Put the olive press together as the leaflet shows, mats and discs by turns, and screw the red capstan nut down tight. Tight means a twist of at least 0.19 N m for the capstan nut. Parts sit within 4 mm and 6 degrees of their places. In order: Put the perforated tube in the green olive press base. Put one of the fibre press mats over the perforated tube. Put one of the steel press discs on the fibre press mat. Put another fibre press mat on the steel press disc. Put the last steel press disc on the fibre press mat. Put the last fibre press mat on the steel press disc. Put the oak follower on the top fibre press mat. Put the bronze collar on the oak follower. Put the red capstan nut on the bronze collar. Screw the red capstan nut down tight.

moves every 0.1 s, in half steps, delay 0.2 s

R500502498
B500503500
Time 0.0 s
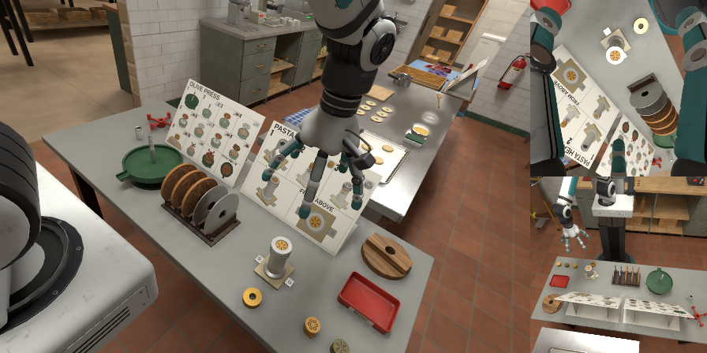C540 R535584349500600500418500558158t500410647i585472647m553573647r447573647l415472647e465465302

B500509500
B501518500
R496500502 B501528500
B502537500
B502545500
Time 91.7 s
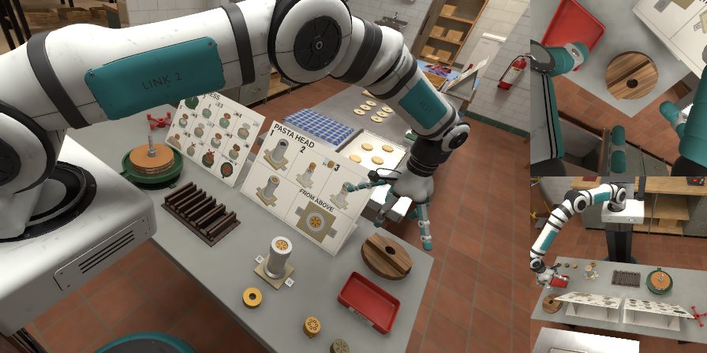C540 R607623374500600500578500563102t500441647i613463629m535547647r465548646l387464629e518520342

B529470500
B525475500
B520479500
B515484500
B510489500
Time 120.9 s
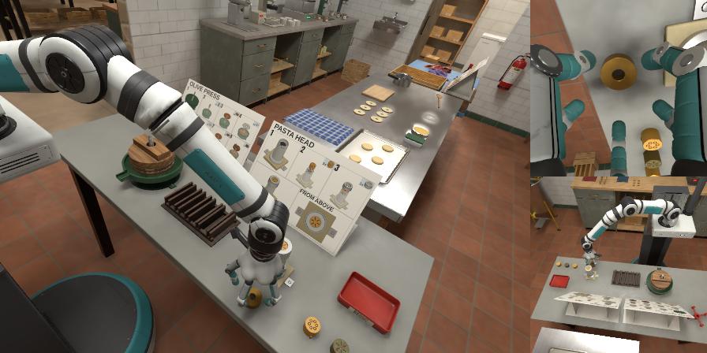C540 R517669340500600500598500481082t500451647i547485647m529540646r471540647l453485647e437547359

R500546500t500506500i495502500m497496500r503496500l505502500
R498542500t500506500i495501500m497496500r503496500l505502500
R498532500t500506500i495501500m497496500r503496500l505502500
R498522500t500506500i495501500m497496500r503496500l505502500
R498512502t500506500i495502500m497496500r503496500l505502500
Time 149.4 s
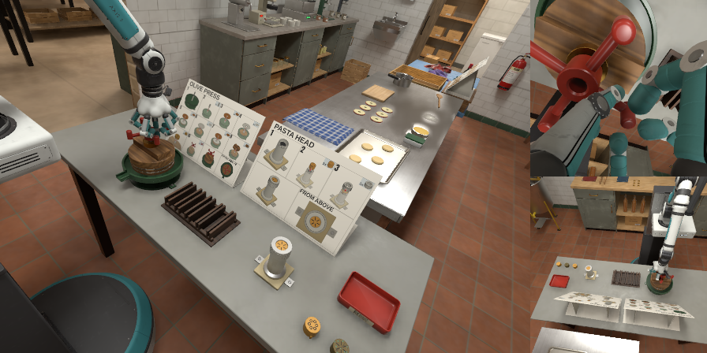C540 R424637450500600501542501409021t500498648i525492609m516522608r484522608l474492609e381494405

R430504540498486500500
R455504564500484500500
R484504577500484502500t500497502
R516502576502486502500
R543502564502486502500t500496502
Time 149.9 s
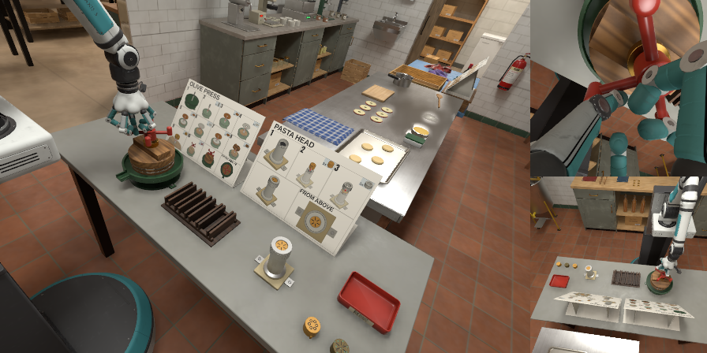C540 R407637455501600500554499416022t500503645i525492609m516522608r484522608l474492609e374492406

R565502541502486500500t500496502
R579502513500486500500
R578502480500486500500
R564502451502486498500
R540502431502488498500
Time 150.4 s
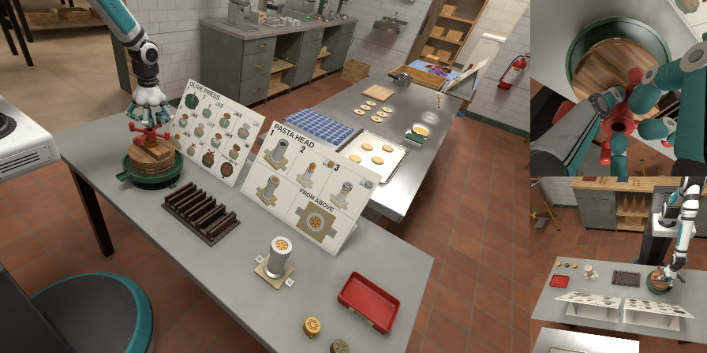C540 R419637468499600500565500424021t500498647i525492609m516522608r484522608l474492609e381497415

R509502420t500502499
R478504422498498500500
R449502436t500503498
R431502462
R420502493t500501499
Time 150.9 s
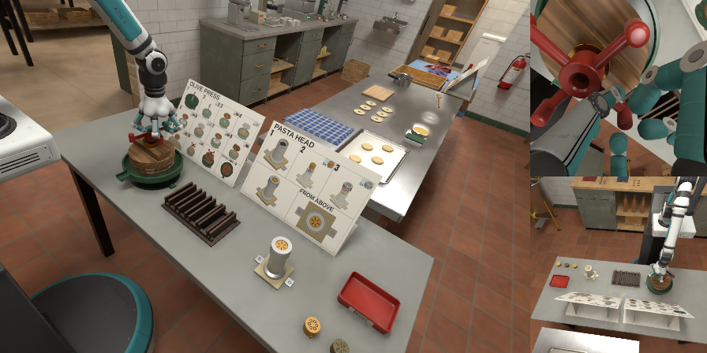C540 R426638452500600500571501430021t500498647i525492609m516522608r484522608l474492609e383495407

R426502524500500500500
R442502551t500500501
R470504570
R502504578t500497502
R532502571
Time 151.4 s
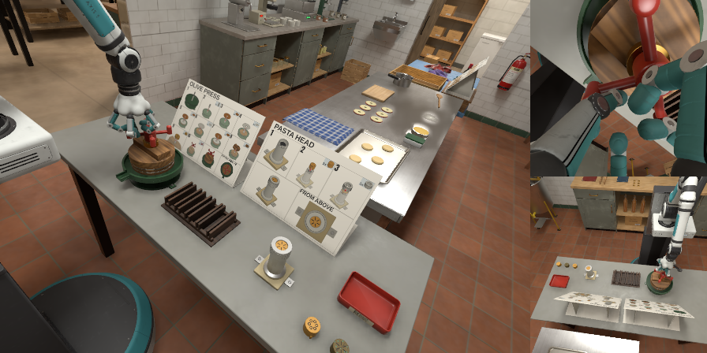C540 R408638453500600500571500430022t500503645i525492609m516522608r484522608l474492609e374492406

R556502549
R562502525t500498501
R549502508
R528502498
R510502497
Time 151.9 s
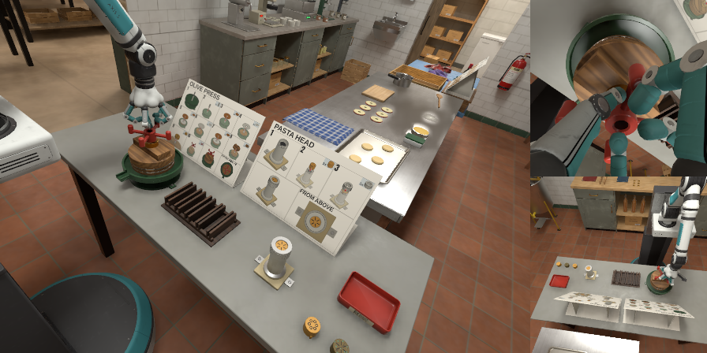C540 R416638468500600500571500430020t500500647i525492609m516522608r484522608l474492609e380497415

Rt500501499
hold
hold
R502500496
R506500495t500502499
R510500495
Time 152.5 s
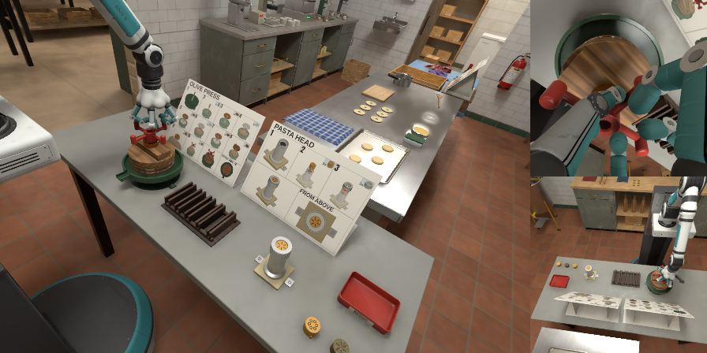C540 R420639468500600500571500430021t500499647i525492609m516522608r484522608l474492609e382498415

R510502495
R511502493
R511500493t500503499
R511500493
R511502491t500504498
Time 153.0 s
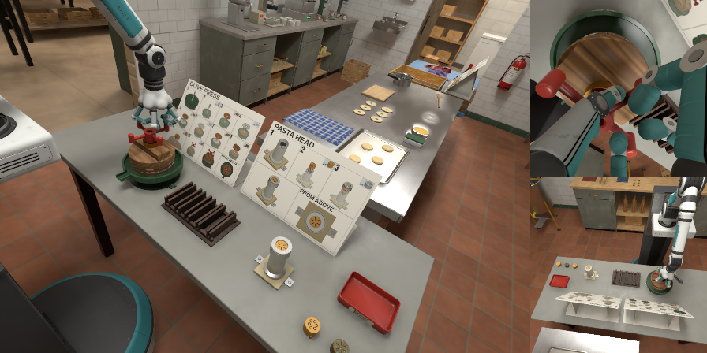C540 R422638467500600500571500430022t500498648i525492609m516522608r484522608l474492609e383498415

R513502489t500505497
R513502489
R511504489t500507496
R511504489t500509495
R500502498t500510495
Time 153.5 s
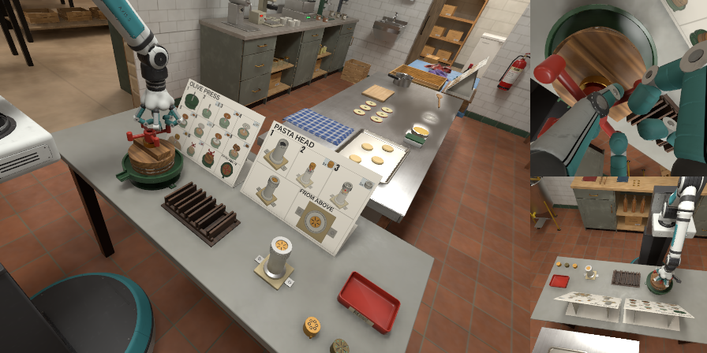C540 R425638465500600500571500430023t500495649i525492609m516522608r484522608l474492609e384498414

R498502502t500511494
hold
Rt500508495
Rt500508495
Rt500508495
hold
R498502504t500508495
R491500511
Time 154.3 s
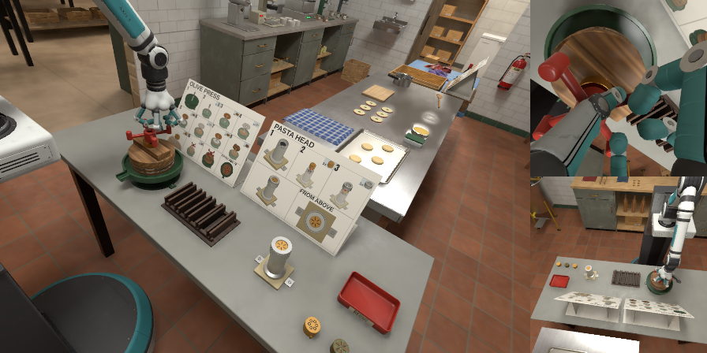C540 R424638466500600500571500430020t500500647i525492609m516522608r484522608l474492609e384498414

R489478511
R492446505t500501500
R487422489t500495503
R478416472t500493504
R464424451
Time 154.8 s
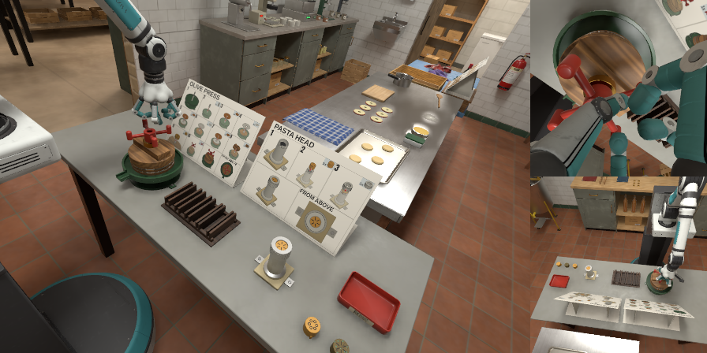C540 R423631468500600500571500430025t500507643i525492609m516522608r484522608l474492609e381496412

R451436434
R448448429
R453456438
R466468455
R478482470
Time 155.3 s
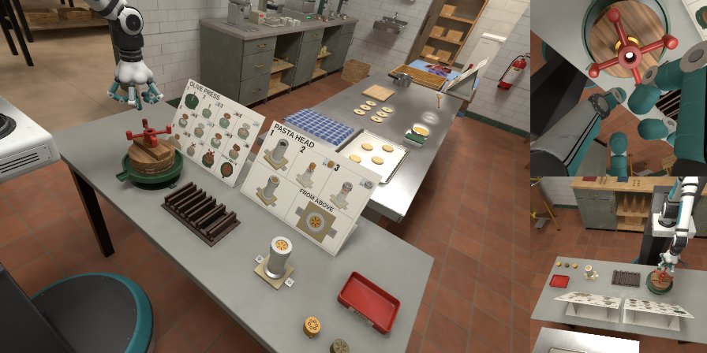C540 R412613453500600501571500430020t500500646i525492609m516522608r484522608l474492609e365487392

R489494485
hold
hold
R502500500
hold
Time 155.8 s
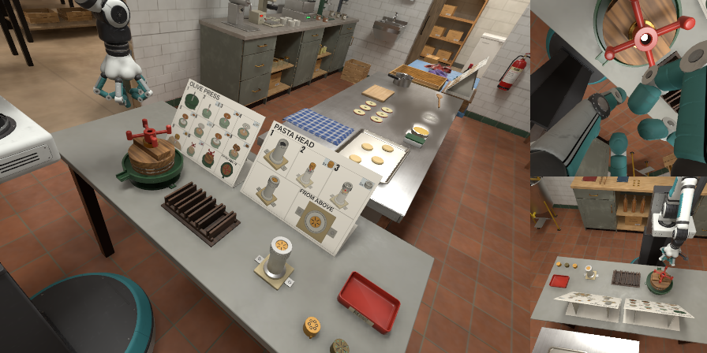C540 R407609448500600500571500430020t500500646i525492609m516522608r484522608l474492609e358485383

Rt500497501i501500502m500500502r500500502l499499502
R500502498t500479508i507498517m504505517r496505517l494498517
Rt500448510i527491535m516522535r484523535l474491535
Rt500427502i549484534m531542534r470542534l451484534
Rt500439494i551483518m532543518r468544518l449483518
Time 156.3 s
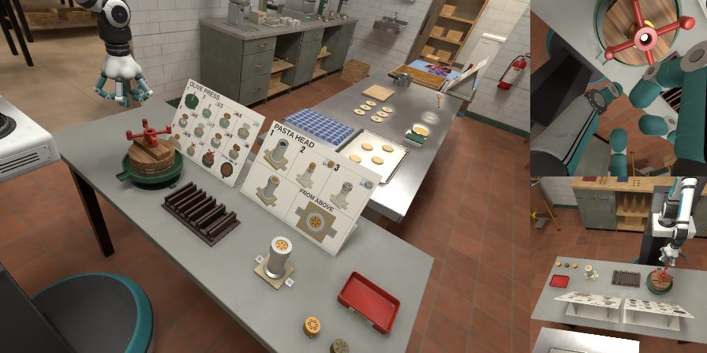C540 R407609448500600500571500430047t500476655i534489629m521529628r479529628l466489628e358485383

Rm521528503
Rt500482493m509512498l485495498
Rm503504499
Rm501502500
Ri501500500
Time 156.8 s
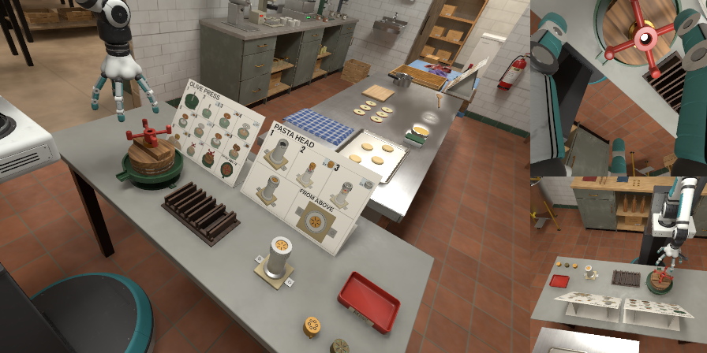C540 R407609448500600500571500430158t500413648i584473647m552571646r448572647l415472647e358485383

hold
hold
hold
hold
hold
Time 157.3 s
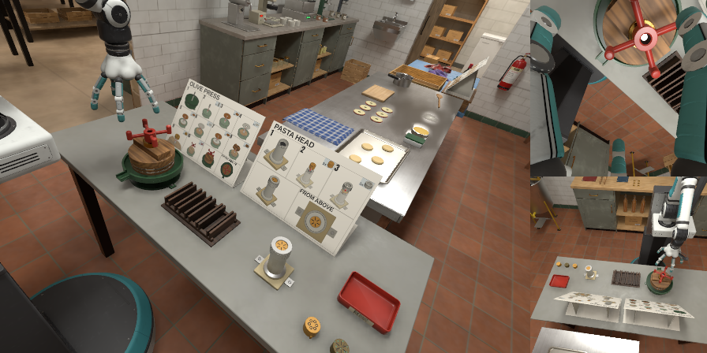C540 R407609448500600500571500430158t500410646i586472647m553573647r447572646l414472646e358485383

hold
hold
hold
hold
hold
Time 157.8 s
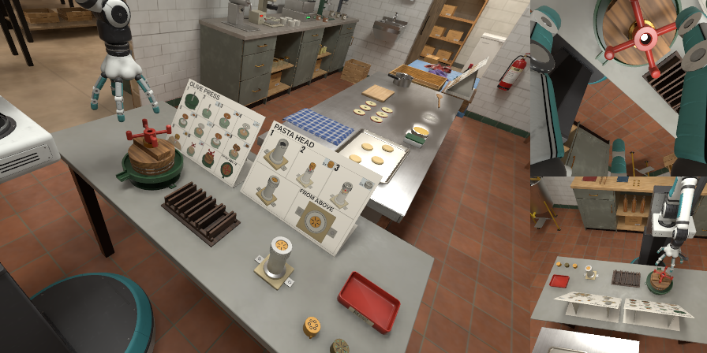C540 R407609448500600500571500430158t500410646i586472647m553573647r447572646l414472646e358485383

done
